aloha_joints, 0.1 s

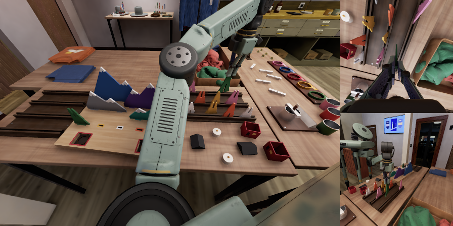R joints 26 115 89 50 71 107 20, 607 -500 1021, 0 0 -100, 99 -15 0, 5. Torso joints 579. Base. Camera 229 -32 1308, 63 -27 -73, -39 -92 0
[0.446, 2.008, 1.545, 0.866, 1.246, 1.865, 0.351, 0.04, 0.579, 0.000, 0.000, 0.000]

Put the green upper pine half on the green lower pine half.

[0.381, 2.074, 1.499, 0.913, 1.194, 1.924, 0.286, 0.00, 0.579, 0.000, 0.000, 0.000]
